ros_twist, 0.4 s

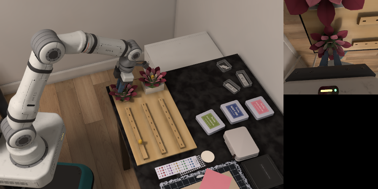R 426 296 62, -27 -12 -96, 42 -91 -1, 16. Base. Camera 642 -741 1258, -7 64 -76, 100 9 -2

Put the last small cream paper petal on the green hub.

twist: {linear: {x: -0.001, y: 0.000, z: 0.018}, angular: {x: 0.00, y: 0.00, z: 0.00}}
gripper: {position: 0.013}
cmd_vel: {linear: {x: 0.000, y: 0.000}, angular: {z: 0.000}}
